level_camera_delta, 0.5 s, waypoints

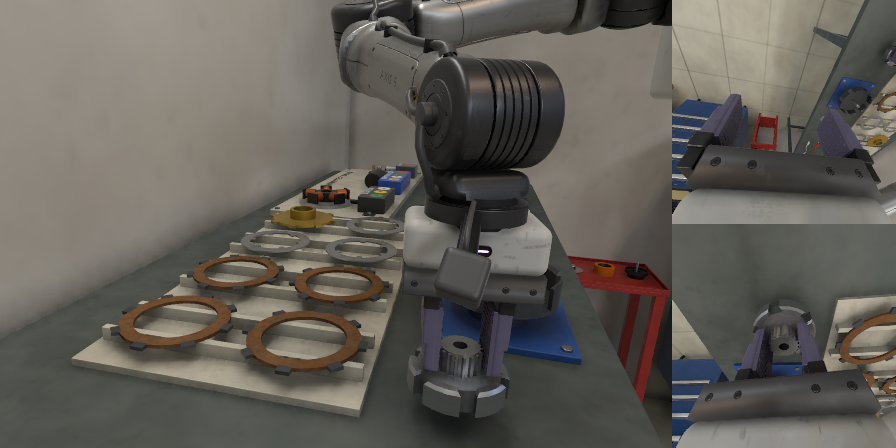R 99 187 326, 0 100 0, -99 0 14, 33. L 460 -92 285, 0 100 0, -96 0 29, 94. Base. Camera 249, 1 27 96, 100 -2 0

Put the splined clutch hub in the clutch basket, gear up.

R526418548500509500491 L499500500
